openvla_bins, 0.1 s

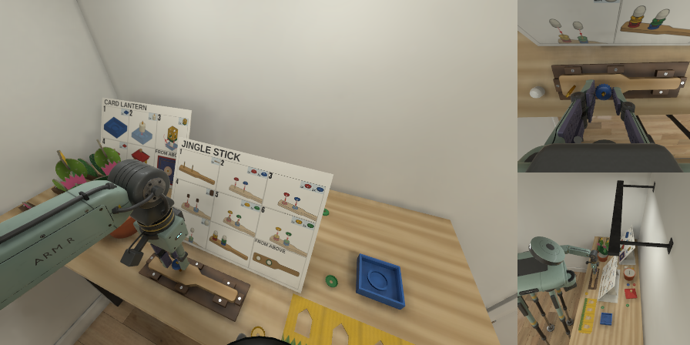R -198 210 495, 0 78 62, 91 25 -32, 29. Base. Camera 544, 0 -78 -62

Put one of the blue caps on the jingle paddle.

128 129 129 128 128 128 42 128 128 128
